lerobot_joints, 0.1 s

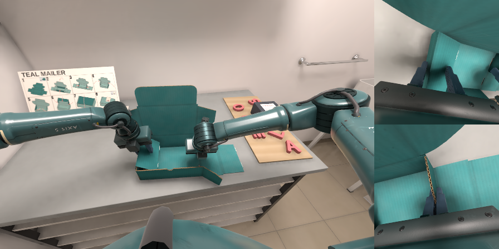R joints 85 32 -111 108 -127 69 -87, 480 -117 873, 41 -4 -91, -9 -100 0, 2. L joints 88 34 -103 100 -100 65 -115, 487 98 915, 17 -15 -97, -7 -99 14, 40. Torso joints 424. Base. Head -9 41. Camera 111 -12 1360, 74 -11 -66, -15 -99 0
{"right_j1.pos": 85.5, "right_j2.pos": 32.3, "right_j3.pos": -110.5, "right_j4.pos": 108.2, "right_j5.pos": -127.4, "right_j6.pos": 69.1, "right_j7.pos": -87.0, "right_grip.pos": 2, "left_j1.pos": 88.3, "left_j2.pos": 34.4, "left_j3.pos": -102.7, "left_j4.pos": 100.0, "left_j5.pos": -99.8, "left_j6.pos": 64.8, "left_j7.pos": -115.2, "left_grip.pos": 37, "t1.pos": 424.0, "forward.pos": 0.0, "left.pos": 0.0, "turn_left.pos": 0.0, "pan.pos": -8.6, "tilt.pos": 41.2}

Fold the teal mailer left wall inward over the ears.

{"right_j1.pos": 85.4, "right_j2.pos": 32.2, "right_j3.pos": -110.6, "right_j4.pos": 108.3, "right_j5.pos": -127.9, "right_j6.pos": 68.8, "right_j7.pos": -87.1, "right_grip.pos": 0, "left_j1.pos": 88.0, "left_j2.pos": 32.8, "left_j3.pos": -105.8, "left_j4.pos": 102.1, "left_j5.pos": -108.9, "left_j6.pos": 64.4, "left_j7.pos": -109.1, "left_grip.pos": 24, "t1.pos": 423.5, "forward.pos": 0.0, "left.pos": -0.2, "turn_left.pos": 0.0, "pan.pos": -8.6, "tilt.pos": 41.2}
